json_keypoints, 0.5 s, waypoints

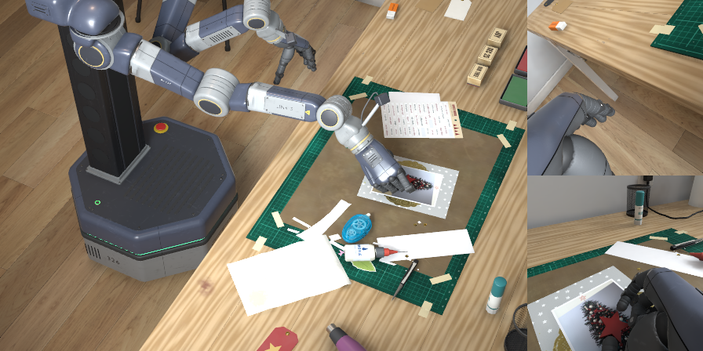R 854 -144 5, 52 36 -77, 67 -73 12, 20, tips 17 22 107, 17 70 108, 6 44 68, -10 42 60, -21 41 54. L 447 99 -7, 5 -15 -99, -44 -89 11, 96, tips 15 12 123, 21 -106 124, 4 -106 125, -13 -107 122, -28 -104 102. Camera 1207 -1495 1495, -32 60 -73, 89 46 -2
{"right": {"points": [791.8, -186.6, 98.1, 841.1, -129.2, 2.9, 867.7, -158.2, 7.4], "thumb": [16.9, 22.3, 107.0], "index": [16.8, 69.7, 108.1], "middle": [6.0, 44.2, 67.5], "ring": [-10.0, 41.6, 59.9], "little": [-21.2, 40.5, 54.0]}, "left": {"points": [441.3, 116.8, 111.5, 422.0, 47.6, -0.8, 472.7, 151.1, -13.4], "thumb": [15.0, 12.0, 123.1], "index": [21.1, -105.7, 124.2], "middle": [4.0, -106.2, 125.3], "ring": [-12.6, -106.9, 121.5], "little": [-28.2, -104.4, 102.2]}}

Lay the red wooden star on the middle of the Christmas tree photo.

{"right": {"points": [790.7, -186.6, 112.7, 836.9, -126.0, 16.9, 869.6, -161.5, 22.5], "thumb": [15.9, 15.4, 107.9], "index": [15.8, 77.8, 108.1], "middle": [6.0, 44.2, 69.5], "ring": [-10.0, 41.6, 61.9], "little": [-21.2, 39.5, 55.0]}, "left": {"points": [441.2, 116.9, 111.5, 422.0, 47.6, -0.8, 472.7, 151.2, -13.4]}}
